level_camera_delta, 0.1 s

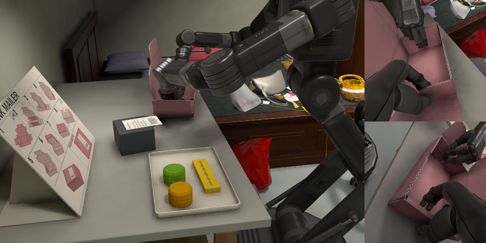R -23 497 1488, -17 98 13, -10 11 -99, 29, tips 15 27 123, 24 72 125, 6 71 124, -10 40 63, -21 39 56. L -28 494 1279, 20 97 12, 20 8 -98, 0, tips 15 -39 124, 24 -51 126, 7 -54 124, -10 -43 56, -22 -42 51. Base. Camera 1333, -1 40 92, 100 3 0

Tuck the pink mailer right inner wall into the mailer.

R498502501512503509495t500503500i500496500m500498500r500500499l500500499 L501507498499499498500t507487495i499504499m499508497r500500500l501501501 B500500500
